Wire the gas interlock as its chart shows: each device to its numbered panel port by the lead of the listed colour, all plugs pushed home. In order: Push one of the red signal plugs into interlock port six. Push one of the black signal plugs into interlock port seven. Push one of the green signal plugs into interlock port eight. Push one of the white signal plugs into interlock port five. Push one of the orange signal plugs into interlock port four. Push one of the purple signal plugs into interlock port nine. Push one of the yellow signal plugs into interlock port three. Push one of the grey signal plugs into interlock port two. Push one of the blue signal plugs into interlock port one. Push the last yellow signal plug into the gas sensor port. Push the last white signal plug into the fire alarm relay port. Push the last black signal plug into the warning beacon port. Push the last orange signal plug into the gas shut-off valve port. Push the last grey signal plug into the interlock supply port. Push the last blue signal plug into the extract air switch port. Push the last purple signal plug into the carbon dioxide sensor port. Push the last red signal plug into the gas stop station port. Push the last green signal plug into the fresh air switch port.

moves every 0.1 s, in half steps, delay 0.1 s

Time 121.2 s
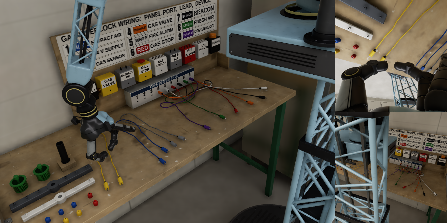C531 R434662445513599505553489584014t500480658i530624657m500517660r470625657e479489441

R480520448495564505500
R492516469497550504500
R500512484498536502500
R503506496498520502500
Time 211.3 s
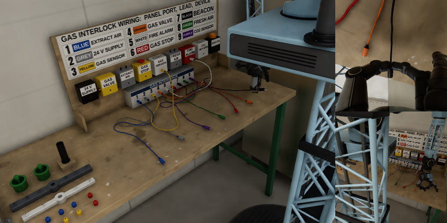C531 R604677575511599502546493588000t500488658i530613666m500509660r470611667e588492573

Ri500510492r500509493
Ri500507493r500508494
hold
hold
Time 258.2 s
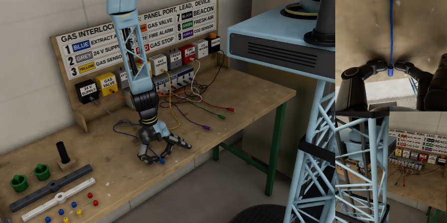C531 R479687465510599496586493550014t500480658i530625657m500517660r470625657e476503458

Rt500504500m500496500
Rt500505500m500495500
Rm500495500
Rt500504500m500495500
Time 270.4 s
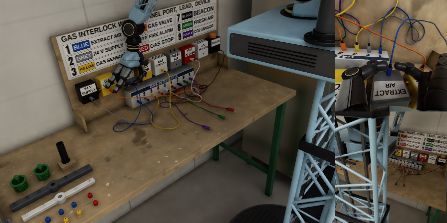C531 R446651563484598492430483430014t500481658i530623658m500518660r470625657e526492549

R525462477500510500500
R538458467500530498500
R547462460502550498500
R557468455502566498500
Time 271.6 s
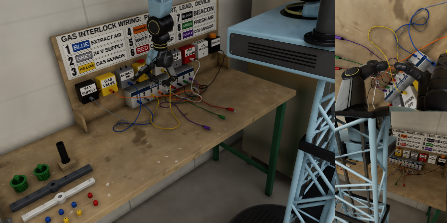C531 R484641538491599511411487545014t500481658i530623658m500518660r470625657e511459513

R587532451499576494500
R585536453500574496500
R583538456498574496500
R581540458498576496500
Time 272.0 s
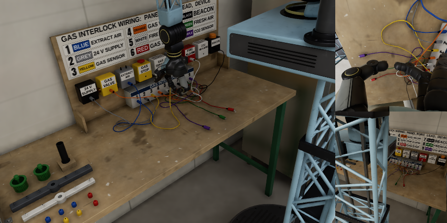C531 R505649527501599513455489589014t500481658i530623658m500518660r470625657e505464509

R576542461498576496500
R570542463498574496500
R562540466496574498500
R555540469496576500500
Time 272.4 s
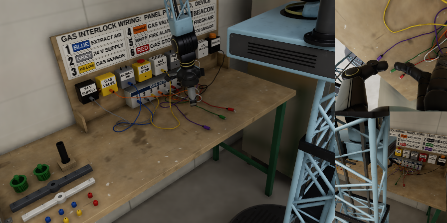C531 R519656520509599509502491600014t500481658i530623658m500518660r470625657e505471515

R547538472496572500500e545544585
R535532476496564500500e546542577
R524524481498554500500e542534565
R515518488498542500500e537526552
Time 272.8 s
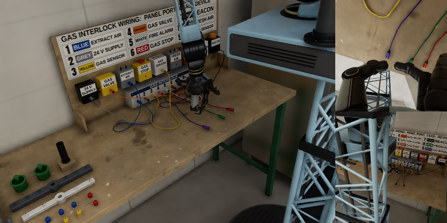C531 R528664515511599502551492586014t500481658i530623658m500518660r470625657e513480531

R507512493498526500500
hold
R500500500498502500500
hold
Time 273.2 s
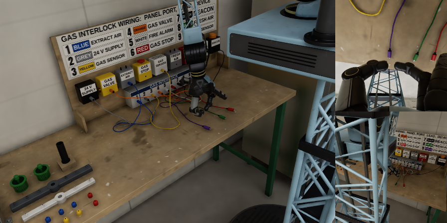C531 R529666513511599500564493576014t500481658i530623658m500518660r470625657e517484538

R502500500500500500500
hold
hold
R498514502
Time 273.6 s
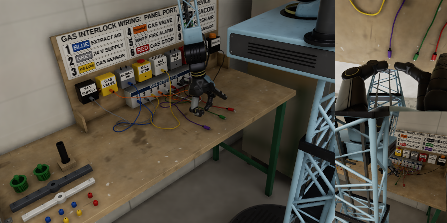C531 R529666513511599499564493576014t500481658i530623658m500518660r470625657e518484539

R497532504
R495550507
R495560507
R497564506502502502500
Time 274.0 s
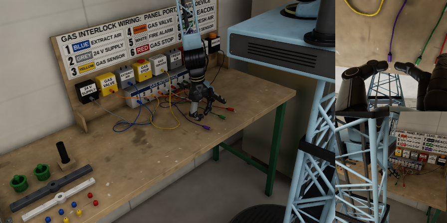C531 R529674514512599499564493576014t500481658i530623658m500518660r470625657e517490540

R498562504
R498548502
R498532500
R500518498
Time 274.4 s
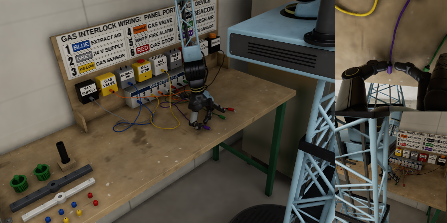C531 R528685515511599500565493576014t500481658i530623658m500518660r470625657e517504545

R500508500
hold
hold
Rt500504500i500501499m500497500
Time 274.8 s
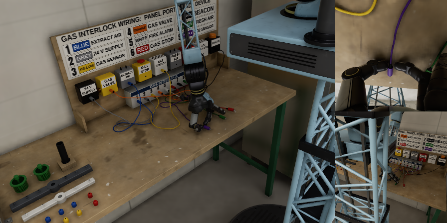C531 R528687515511599500565493576013t500481658i530623658m500518660r470625657e517506545

Rt500505500m500496500
Rt500505500m500496500
Rt500504500i500502498m500496500
Rt500503500m500496500
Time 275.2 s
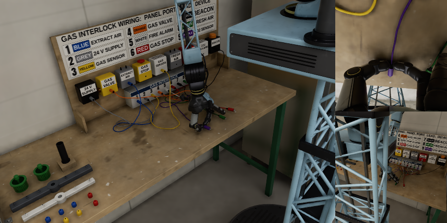C531 R528687515511599500565493576005t500485658i530622659m500514660r470625657e517506546

Rt500503500m500496500
Rt500500499m500498499
Rt500504497i500500499m500492495r500497503
Rt500508494i500496503m500486491r500493506
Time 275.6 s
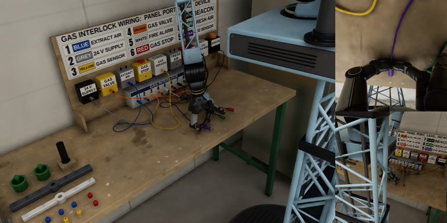C531 R528687515511599500565493576002t500486658i530622660m500512660r470625657e517506546

Rt500511493i500493506m500482489r500490508
Rt500508495i500494505m500487493r500492507
Rt500506497i500496503m500491495r500492506
R500498500t500504499i500498501m500494498r500493505
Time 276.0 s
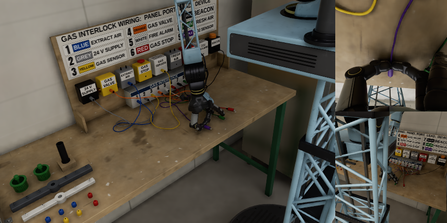C531 R528687515511599500565492576000t500487657i530615665m500510659r470618663e517506545

R500494500t500502499i500501499m500497499r500497502
R500486500i500504497
R500476500
R500468500t500503499m500495498r500499500
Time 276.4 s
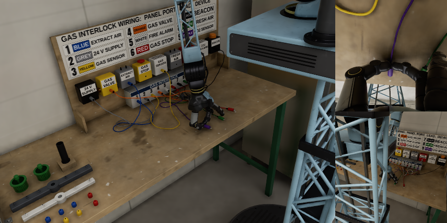C531 R528685515511599500565492576000t500487657i530614666m500510659r470614666e516504545

R502466498t500504498i500502498m500495497r500498501
R500470500m500494497r500497502
R500478500t500505498i500499501m500493496r500496503
R500488500i500495503m500492496r500495503
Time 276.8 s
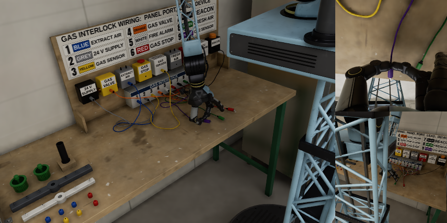C531 R528678515511599500565493576000t500488657i530616664m500510659r470612667e517497544

Rt500505497i500494504m500491495r500495503
Rt500506497m500490495r500495503
Ri500494504m500489494r500496502
Rt500507496i500493504r500496502
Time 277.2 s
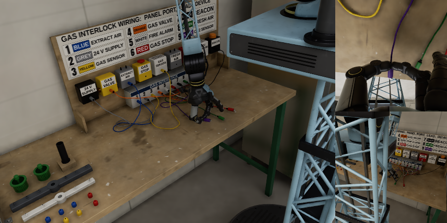C531 R528677515511599500565493576000t500488658i530611667m500510660r470606671e517496543

Ri500511491r500512492
Ri500512492r500512492
Rr500512492
Ri500509493r500511491
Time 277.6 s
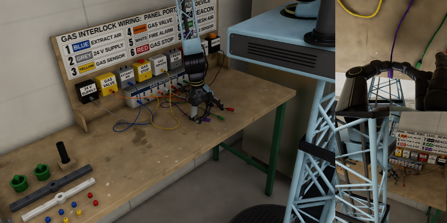C531 R528677515511599500565493576000t500488658i530619662m500510660r470614665e517496543

hold
hold
Ri500504496r500503498
hold
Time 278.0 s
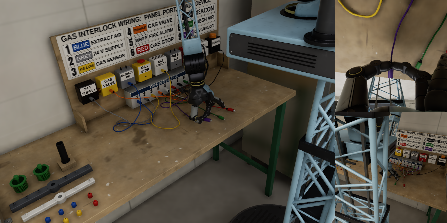C531 R528677515511599500565493576000t500488658i530625657m500510660r470624657e517496543

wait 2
R502478504500488500500
R503456512500474500500
R507434523502458498500
R512422533502444496500
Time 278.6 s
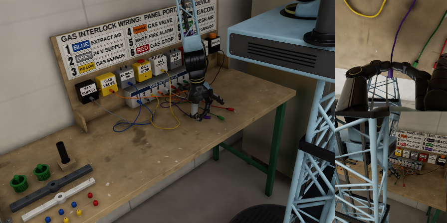C531 R528673516511599501558493581000t500488658i530624657m500510660r470624658e516491540

R518414550499434494500
R524412566499428494500
R530416579497426494500
R533424589497426492500
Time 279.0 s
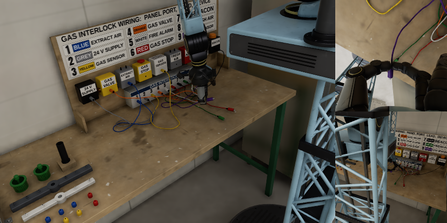C531 R532655526511599506515492599000t500488658i530624657m500510660r470624658e515471528

R536434598495428493500
R537442606495428495500
R542452612496428497500
R542460614494430499500
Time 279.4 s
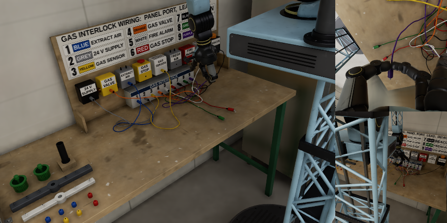C531 R539641546511599509461496592000t500488658i530624657m500510660r470624658e524457527

R539470608494436501500
R535476603494442503500
R534482597494444503500e599492554
R532488595497446504500e597500553
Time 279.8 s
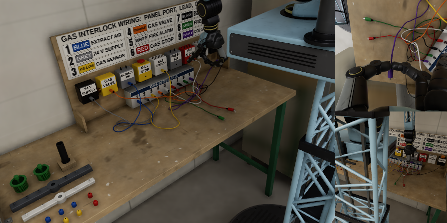C531 R547634569506599509422499563000t500488658i530624657m500510660r470624658e544452538

R529492591497448506500e599506552
R529496591495448509500e601514552
R529502591495446511500e599522550
R528506593495444511500e599532550
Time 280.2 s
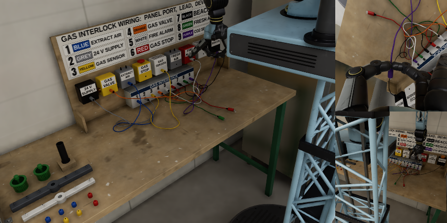C531 R553632589500600507404498528000t500488658i530624657m500510660r470624658e564453549

R524510594497442510500e601540550
R523516592497440512500e607552551
R522522594497436512500e609566553
R520530596497432512500
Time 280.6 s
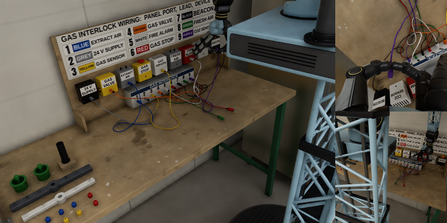C531 R558634608491600501401491485000t500488658i530624657m500510660r470624658e584461559

R515536591499430510500
R510542579499432510500
R500544566501448508500
R497548555502474504500
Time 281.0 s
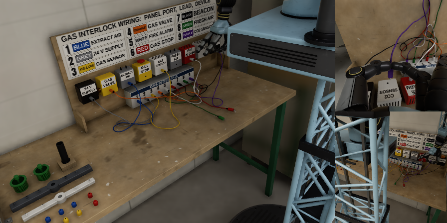C531 R561643629485599492426483435000t500488658i530624657m500510660r470624658e605485571

R490540537
R487528522
R485514510
R489510505
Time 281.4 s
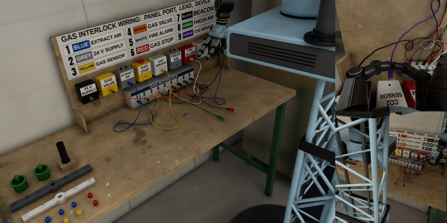C531 R559650636484598491430483430000t500488658i530624657m500510660r470624658e604494574

R491508505
R494506503
R496502500
R498500500500498500500
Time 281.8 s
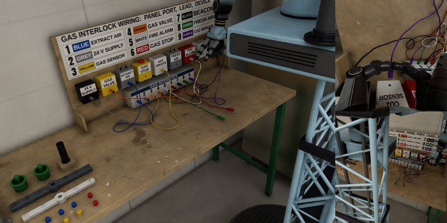C531 R557652637484598492430483431000t500488658i530624657m500510660r470624658e602496574

hold
hold
hold
R493500507
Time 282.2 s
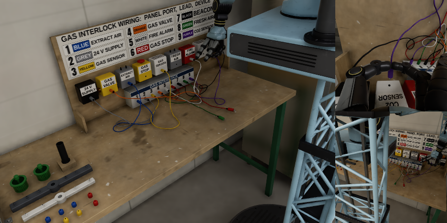C531 R557652637485598492430483430000t500488658i530624657m500510660r470624658e602496574

R486502514
R480504519
R478504521
R480504521
